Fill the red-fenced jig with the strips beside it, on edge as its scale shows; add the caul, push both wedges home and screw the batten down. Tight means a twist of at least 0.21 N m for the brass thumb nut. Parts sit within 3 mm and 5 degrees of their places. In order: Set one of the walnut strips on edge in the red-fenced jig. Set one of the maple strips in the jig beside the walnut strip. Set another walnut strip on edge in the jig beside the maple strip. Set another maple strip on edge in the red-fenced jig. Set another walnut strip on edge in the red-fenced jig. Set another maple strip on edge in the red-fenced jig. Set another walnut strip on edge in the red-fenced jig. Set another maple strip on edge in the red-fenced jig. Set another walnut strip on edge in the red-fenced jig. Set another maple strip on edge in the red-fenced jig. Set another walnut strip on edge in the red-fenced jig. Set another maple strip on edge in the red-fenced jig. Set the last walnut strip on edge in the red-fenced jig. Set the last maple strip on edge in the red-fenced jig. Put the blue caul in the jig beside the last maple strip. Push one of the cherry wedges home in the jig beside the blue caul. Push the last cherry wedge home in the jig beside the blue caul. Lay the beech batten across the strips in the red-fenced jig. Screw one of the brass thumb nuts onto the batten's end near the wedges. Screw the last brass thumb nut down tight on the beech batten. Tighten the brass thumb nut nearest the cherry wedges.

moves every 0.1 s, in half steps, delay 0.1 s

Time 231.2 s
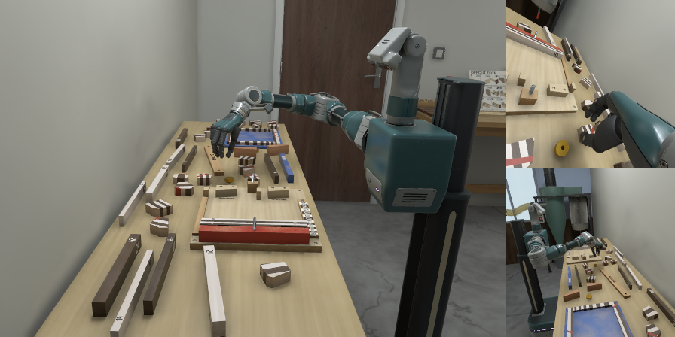C519 R481601584486597482439477424026t515526625i524567625m506567626r490540566l479539560e573571645

R499498496500502500500
R501498498
hold
hold
hold
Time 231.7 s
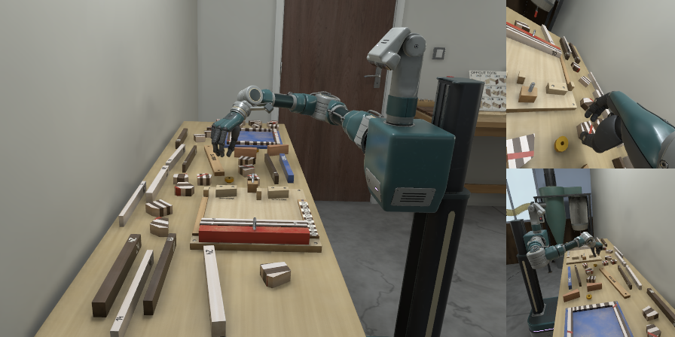C519 R480600585485597482438477425026t515526625i524567625m506567626r490540566l479539560e573572646

hold
hold
R489498520503510499500
R474498546505522497500
R458498573506534494500
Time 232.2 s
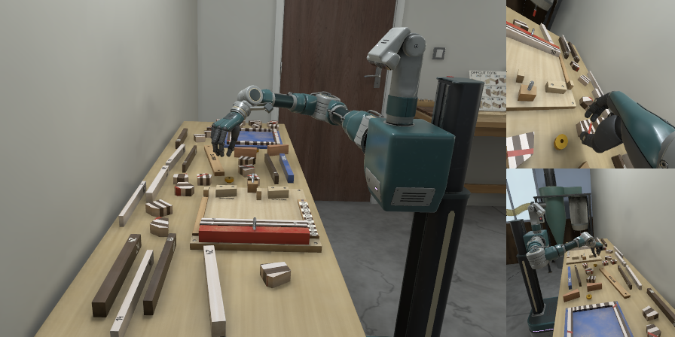C519 R479600589485598484434478428026t515526625i524567625m506567626r490540566l479539560e574571646

R446498591507542492500
R441498598507546492500
R441498600507548492500
R441498600508548490500e465480486
R440498602508548490500
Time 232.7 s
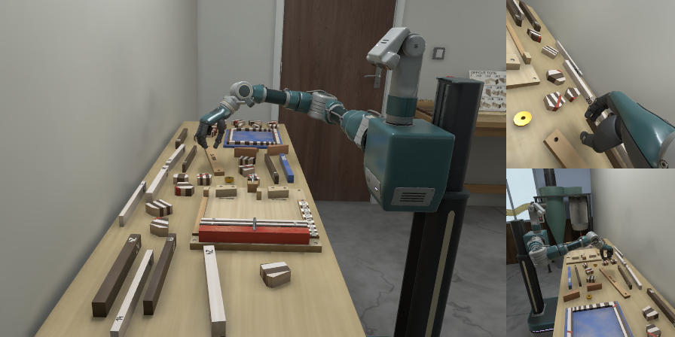C519 R463600615489599494409488460026t515526625i524567625m506567626r490540566l479539560e567569643

R440498602506548489500
R441504598504546489500
R447522588503542491500
R457542570503534492500
R475552542503520497500e464508481
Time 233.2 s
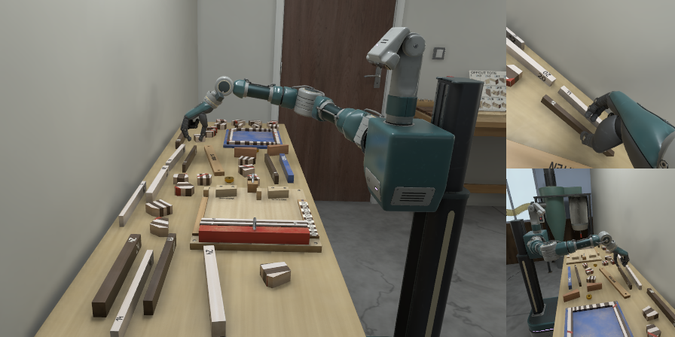C519 R449602639498600499400498497026t515526625i524567625m506567626r490540566l479539560e555566637

R491546514503508499500
R501528503502502501500
R503512497
hold
hold
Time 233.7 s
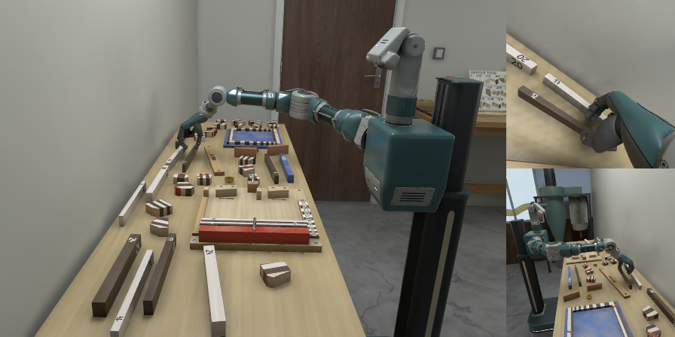C519 R445612645500600500400500506026t515526625i524567625m506567626r490540566l479539560e551568635

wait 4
R503498497
hold
hold
R503510499t500504500i500498500m500496500
R503524499499500502500t500506500i500496500m500494500
R503530497t500506500i500496500m500494500
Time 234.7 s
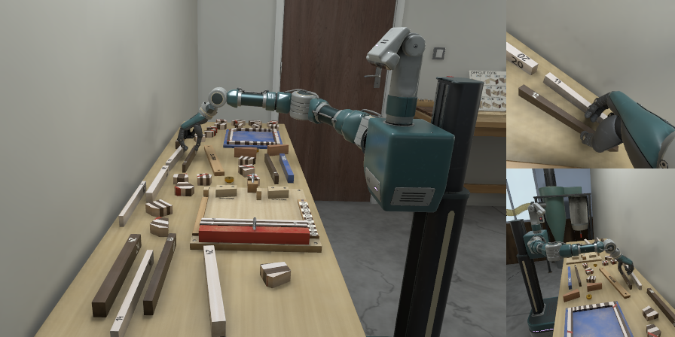C519 R445614645500600500400500506022t515528625i524566625m506565626r490540566l479539560e551568635

R503524497t500505500i500496500m500494500
R503514497t500505500i500496500m500494500
Rt500505500i500496500m500494499
R501500496t500501500i500495500m500499499
Ri500495500
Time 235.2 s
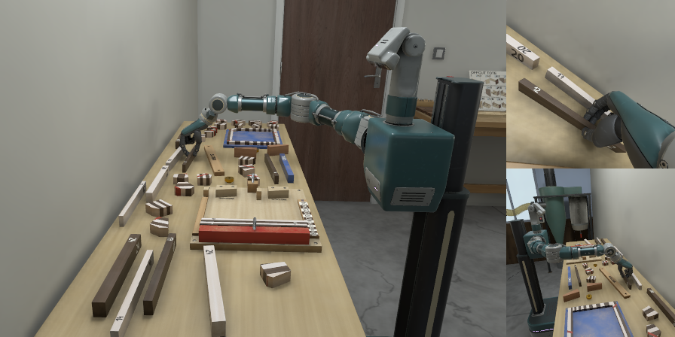C519 R446619645499600500400499506009t515534625i524559625m507558626r490540566l479539560e552570636

Ri500497500
R503498499t500509498i499499499m500496499r500500499
R503492499t501515496i499497498m499493498r500500497l500500497
R503484499t501518494i499494497m499492497l501500497
R501460496m499491496r500500497
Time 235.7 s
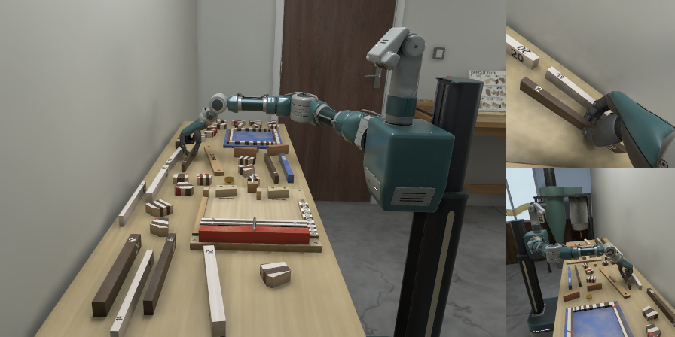C519 R445618645499600500400499506007t515536625i524559625m506558626r490540564l479539557e552570636

R504434495i499492497r500500497l501501498
R507412485502496501500t501515495l501500498e500466494
R513404468501490503500r500500497l500500498
R525424432500480506500i498493498r500500497l500500498
R540454402499470508500
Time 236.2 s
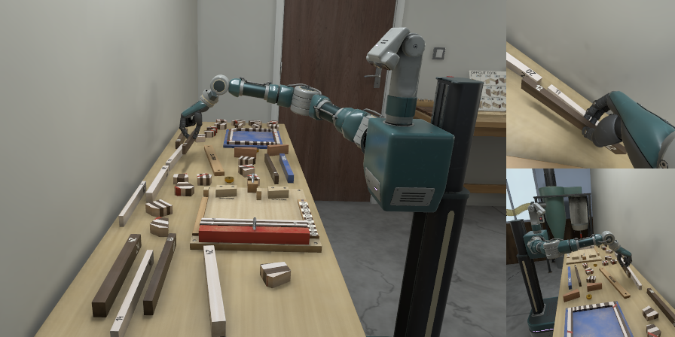C519 R448597638497600500400497498007t515536625i524558625m506557626r490540560l479540554e555563636

R546478383499464510500r500501497l500501498
R546494376497462509500e538508519
R547502374495460509500
R547500372495460509500r500501499l500501498
R547500372495460509500
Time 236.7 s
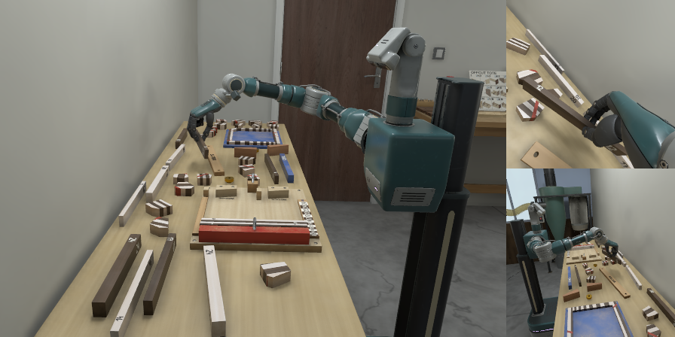C519 R460595605488599496408487464007t515536625i523558625m506557626r490541557l478541552e564566641

R547500372492460510500
R547502374492460510500r499502499e498502499
R547502374493460508500
R547500372491460508500
R547502374489460507500
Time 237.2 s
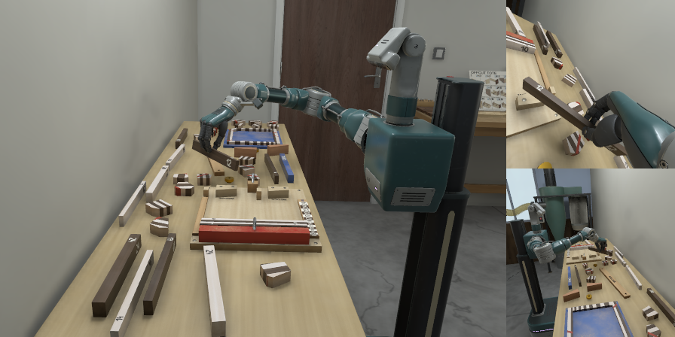C519 R472595571483597485429477434007t515536625i523558625m506557626r490543556l478542551e562567641

R545500374489460507500e467500485
R544500376490460505500e460498480
R544500376490460505500e450504473
R544500376490460505500e445510469
R544500376488460504500e439508460
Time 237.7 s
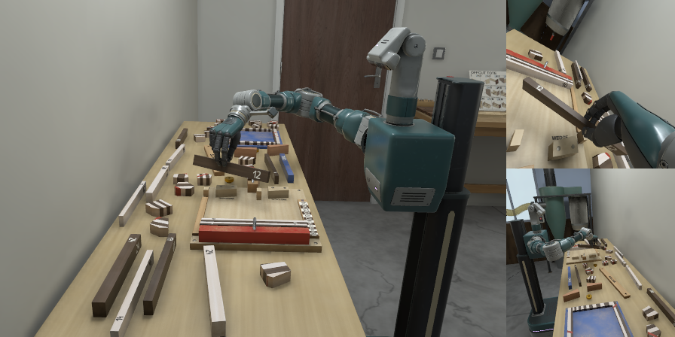C519 R483595540485595472456468416007t515536625i523558625m506557626r490543556l478542551e553567636

R544500376488462504500e436510453
R544500376489462502500e433518448
R545504380489462501500e429526436
R538528395489466501500e440538441
R530552417491474501500e453550450
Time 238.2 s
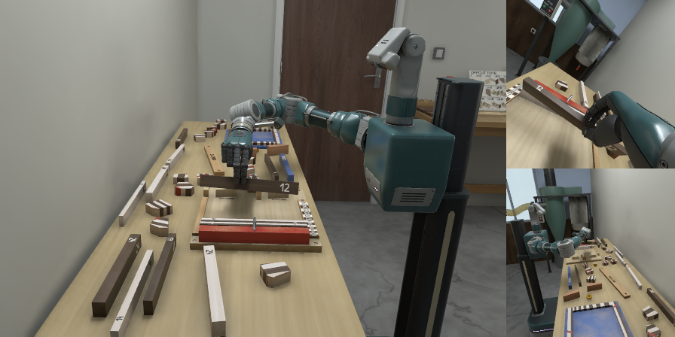C519 R496598504497591458492458409007t515536625i523558625m506557626r490543556l478542551e532572618

R519558451494486500500t500514495e474546470
R508552482e492532491
R503534497
R503512499499500502500
R501502498
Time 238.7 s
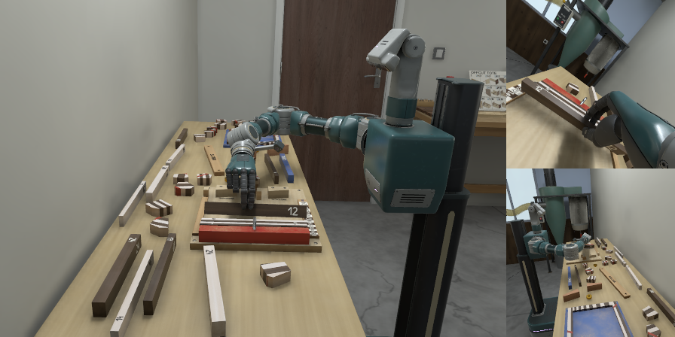C519 R498609498500590456498456410007t515535625i523558625m506557625r490543556l478542551e529579615

hold
hold
hold
R498512487503494499500
R493524477503488499500
R495526477502490501500
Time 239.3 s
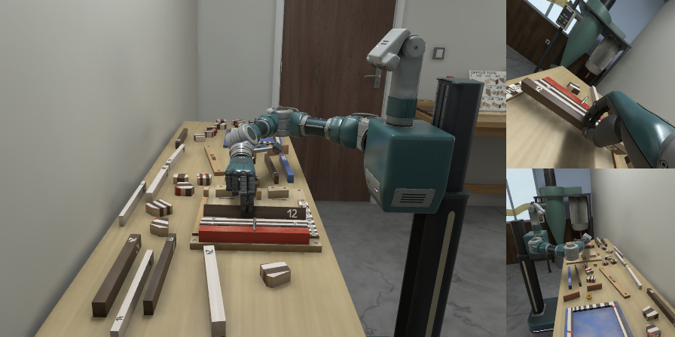C519 R498611496501590456501456410007t515535625i523558625m506557625r490543556l478542551e528580613

R500518487
R504510495
hold
hold
hold
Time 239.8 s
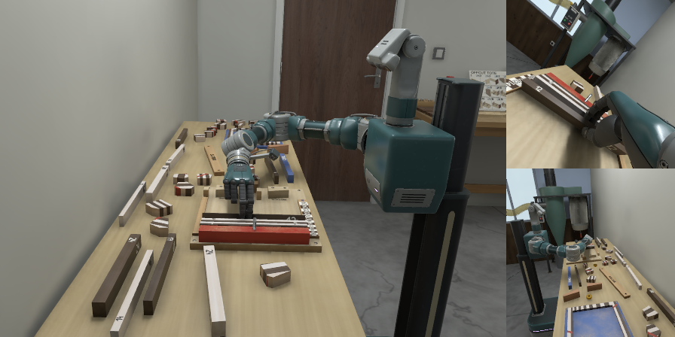C519 R497615494502590457504457410007t515535625i523558625m506557625r490543556l478542551e525584610

R502498501t500511497i499495498m500494497
Rt500504499i500498499m500498499
Rt500499500i500501500m500501500
Rt500499500i500502500
R502494501494500500500t500499500i500502500m500502500
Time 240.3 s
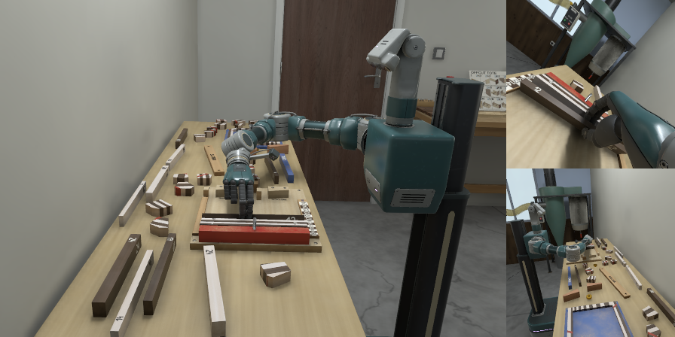C519 R497615494502590457504457410010t515533625i523559625m506558626r490543556l478542550e526584610

R502490501490500499500t500498500i500503500m500502500
R501494496488502498500t500495499i500505500m500506499r500499501l500499501
R501498485487502500500t500490499i500510500m500511499r500499502l501497503
R502502475t500486500i500514500m500515500r500498506l500499504
R502504469t500489500r500499504l501499503
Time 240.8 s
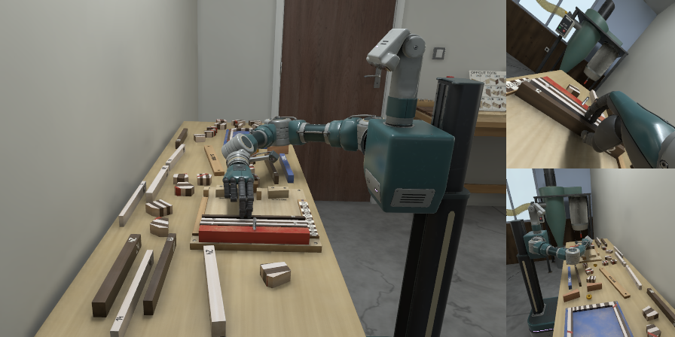C519 R497613492502586448503448414031t515524624i523570625m506570625r490542559l478540553e526589610

R504504470r500499507l501500505e487496481
R504502476m500502500e491496484
R502500482r500499503l500500504e493498489
R501500485r500500502e495504490
Re497504495
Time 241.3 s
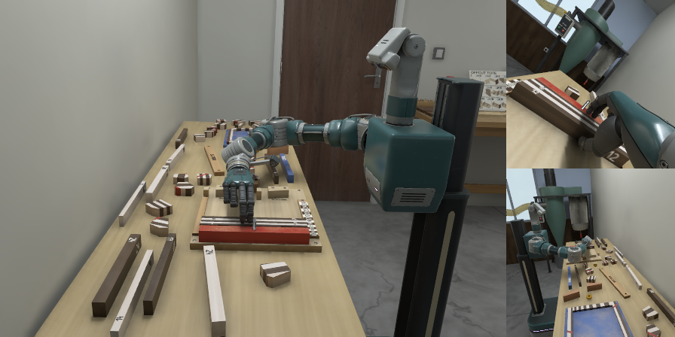C519 R497614486502586449503449414045t515516624i523576625m506576625r490540565l478539559e524588606

hold
Rt500502500
hold
Rt500503500
hold
R504496501497498501500t500501500i500495500m500495500
R503492510
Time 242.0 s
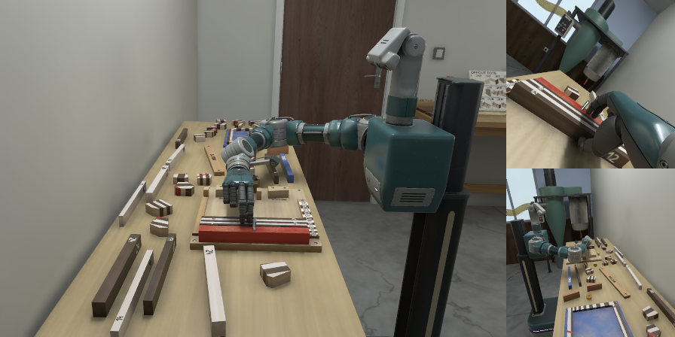C519 R497614486502586448503448414045t515516625i523576625m506576625r490540566l478539559e524588606

R501478511506502500500m500495500
R496458505519504500500i500496500m500495500e491424497
R481446506527512501500t500503500i500499500m500499500e489398488
R456444519528528499500t500509499i500497500m500498499r500500498l501500499e501392492
R433458534522542499500t500505500m500498500r500499500l501500500
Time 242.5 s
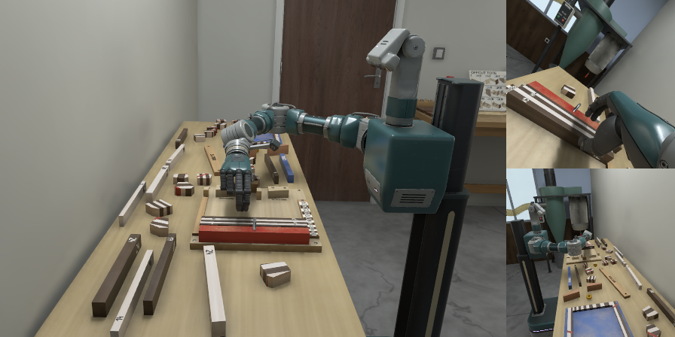C519 R492603490498593463494462408034t515519624i523569625m506569625r490540566l478539559e523569605

R419482544509550499500t500505500m500498500
R412496548500554500500t500504500r500500501
R409502549499556502500t500505499i500498499m500498499r500501499e520432503
R412502548499558502500t500501500i501500500m500500501r500501500e519418487
R412500546499556504500t500502500i500499500m500499500e512430477
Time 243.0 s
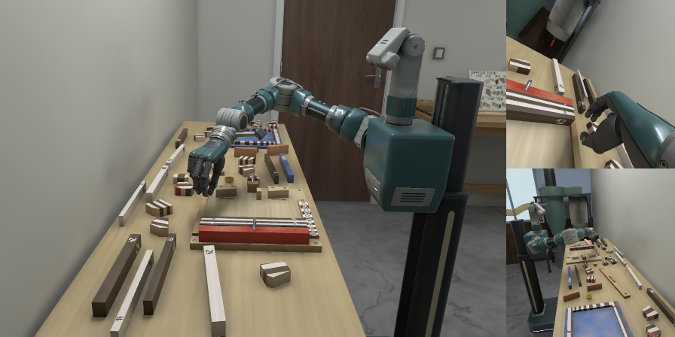C519 R467601504481594471449465422025t515526624i524567625m506566625r490540566l479539559e528550606

R412500546501556504500t500507499i500497500m500497499r500500498l500500498e502462475
R411500546499556502500t500500501i500500501m500501500r500499500l500499500e490498480
R409500545499558502500i500501500r500500501e481520481
R409500545501558504500t500496501i500502500r500500501l500500501e475524475
R409500545501556504500e472520463
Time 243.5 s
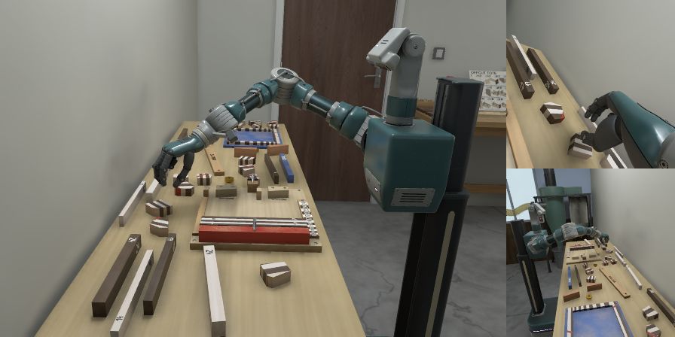C519 R444601517468593482419463454025t515527625i524566625m506567625r490540566l479539559e527547602

R409502543501556504500e470518452
R416516541501554503500e468524445
R427540534501548503500e466538444
R450556523501534503500e471542454
R476556509e481536475
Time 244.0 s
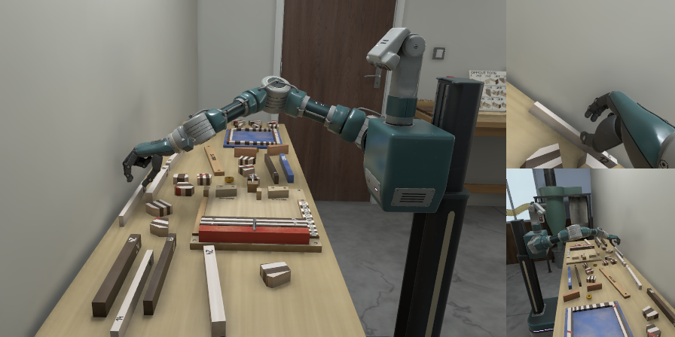C519 R421606529461592499408461496026t515526625i524567625m506568625r490540566l478539559e520553590

R496542501500506500500
R503524499
hold
hold
hold
R502514501t500507500i500496500m500495500
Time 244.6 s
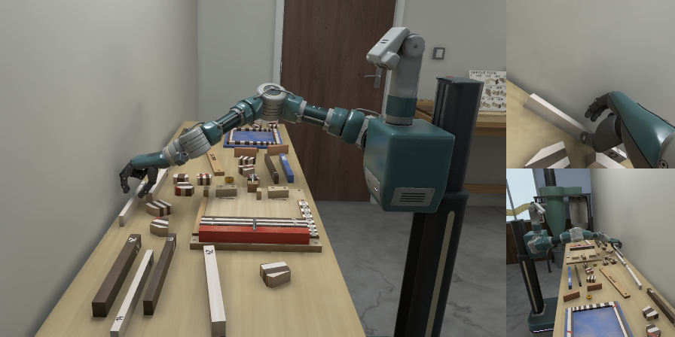C519 R419613530461592500408461501026t515526625i524567625m506568625r490540566l478539559e517558587

R503528505
R503532505t500506500i500496500m500495500
R502528501499500502500t500506500i500496500m500495500
R503518499t500505500i500496500m500495500
Rt500506500i500495500m500494500
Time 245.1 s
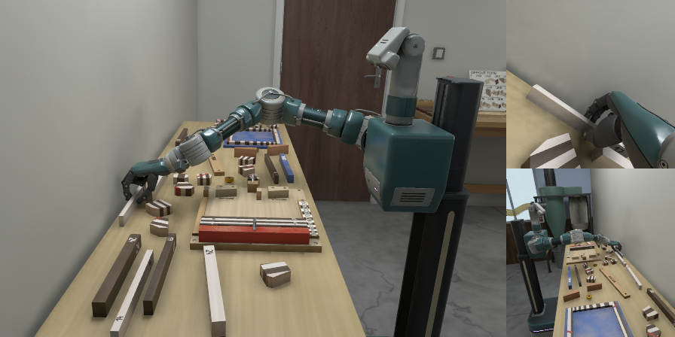C519 R419620531461592500408461501012t515534625i524562625m506561626r490540566l478539559e517563587

Rt500502499i500499500m500499499
R501500498t500508497i499498499m500497498r500500499
Rt501513495i499496498m500495497r500500497l501500497
Rt501516495i499494498m500493497
R503492497m499492497r500500497
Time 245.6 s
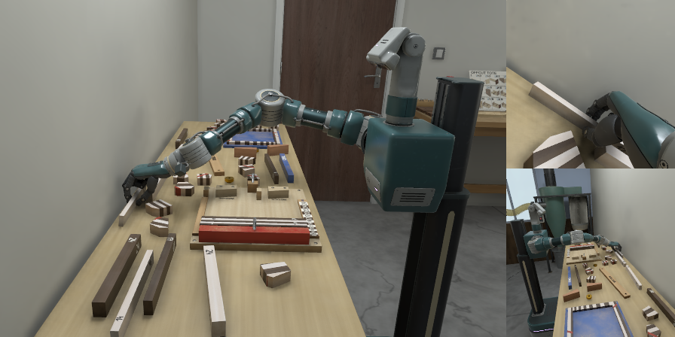C519 R419621531461592500408461501008t515536624i523560625m506560625r490540565l479539559e517563587

R503484497t501514495i499494498r500500497l501500498
R501462498499500496500l501500498e503476492
R501442498499500489500m500493497r500500497l500500498e506462489
R505418497501498485500l500500498e508454490
R515408492501492484500r500501497l500500498
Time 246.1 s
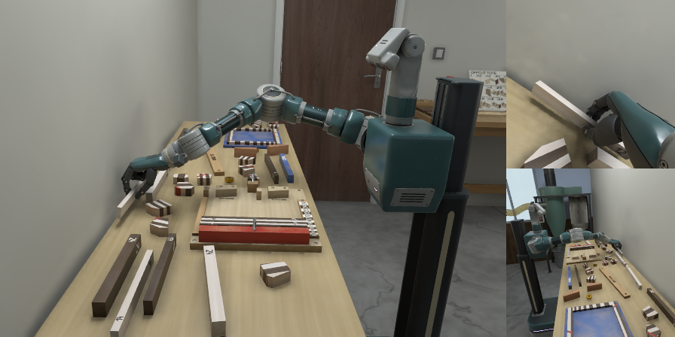C519 R418613530464593500407464501007t515537624i523560625m506559625r490540561l479539555e517558586

R544418483502476488500
R574442474502462494500r500501498l500501498
R593468470500452500500e534480567
R601488464499446504500e534494568
R603498463496444505500r499501499l500501499e534506568
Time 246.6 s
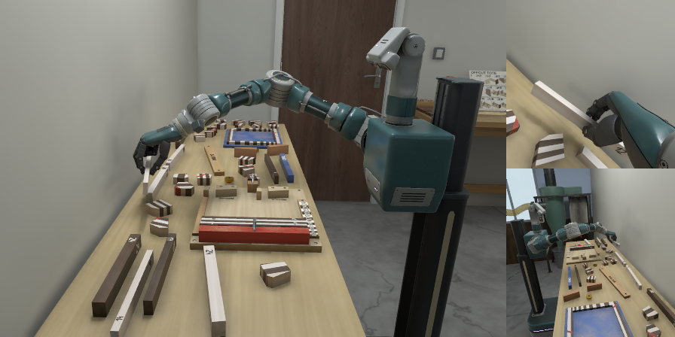C519 R433596525473596493407472476007t515537624i523560625m506559625r490541557l479540552e524548596

R606500462496444505500e532510562
R605500464496444507500e528514554
R604500461494444506500r500502499l500501500e524518546
R603502463492444504500
R603502463493446502500
